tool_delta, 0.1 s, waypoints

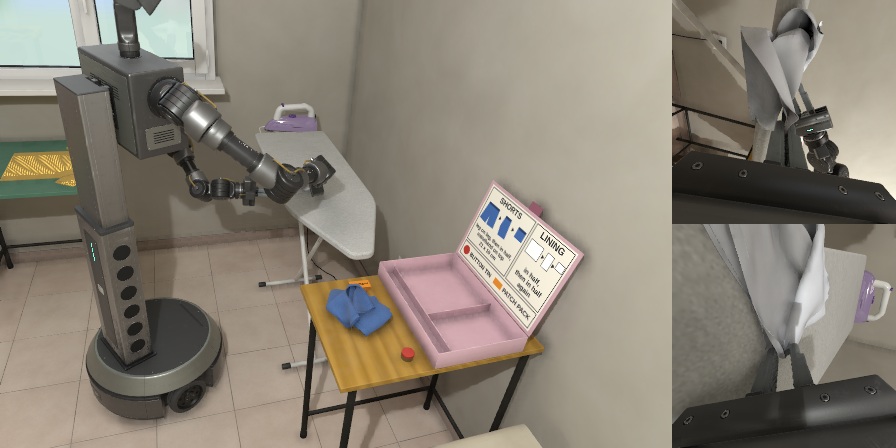R -13 945 1792, -10 65 76, -31 -74 59, 18. L -165 953 1730, 98 7 19, 6 -100 5, 2. Base. Camera 1049, 5 53 85, 100 -9 0

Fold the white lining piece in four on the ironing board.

R500500499501500500504 L501499500500500499498 B500500500
